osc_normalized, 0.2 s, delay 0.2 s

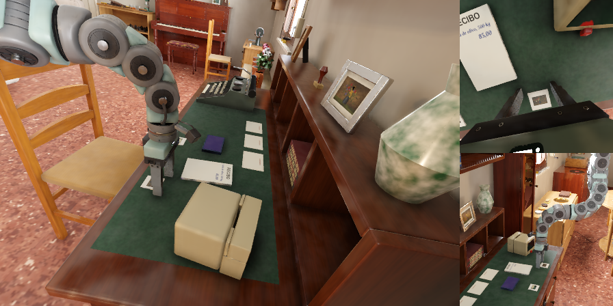R 392 -263 14, 0 0 -100, -100 1 0, 68. Camera -47 -429 435, 84 0 -55, 11 -98 15

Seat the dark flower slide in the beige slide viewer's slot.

[0.003, 0.001, -0.009, 0.000, 0.000, 0.000, -0.23]
